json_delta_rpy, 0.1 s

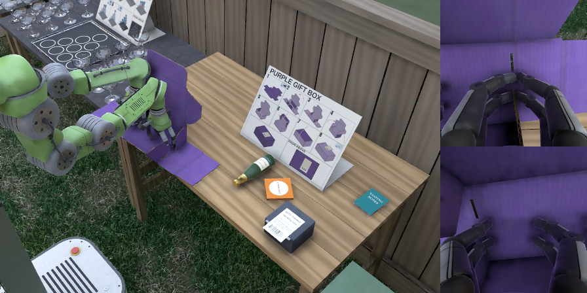R 557 -56 796, 1 0 -100, 1 100 0, 69, tips 18 -43 145, 18 42 145, -18 43 145, -18 -43 145. L 538 115 796, -23 7 -97, 0 100 7, 0, tips 19 10 147, 18 -3 143, -18 -7 140, -18 9 141. Base. Camera -180 -1188 2033, 49 53 -69, 73 -68 0

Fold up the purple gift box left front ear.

{"right": {"grip": 0.58}, "left": {"position": {"x": -0.6, "y": -0.4, "z": 2.1}, "grip": 0.02, "thumb": {"thumb_x": 0.0, "thumb_y": 1.9, "thumb_z": 0.5}, "index": {"index_x": 0.0, "index_y": -1.5, "index_z": -0.2}}}
